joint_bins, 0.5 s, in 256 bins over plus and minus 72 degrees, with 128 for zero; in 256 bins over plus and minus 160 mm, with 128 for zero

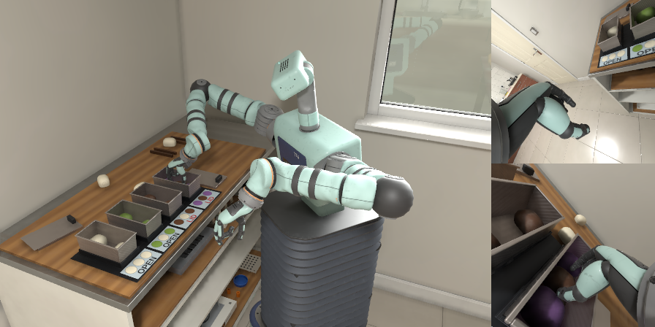R joints 104 78 -98 132 98 -110 163, 456 -275 62, 0 0 -100, 66 -75 0, 25, tips 12 13 105, 12 64 105, 5 36 59. L joints 117 99 -91 132 101 -78 85, 461 270 185, 0 0 -100, -100 0 0, 26, tips 13 -13 105, 12 -65 105, 6 -37 62. Torso joints 195. Base. Camera 765 1055 849, -36 -81 -47, -91 41 -1

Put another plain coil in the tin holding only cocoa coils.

131 129 129 128 131 127 127 51 128 134 127 129 123 127 128 128 128 128 128 128 128 128 128 128 80 128 128 128 128 128 128 128 128 128 128 128 128 128
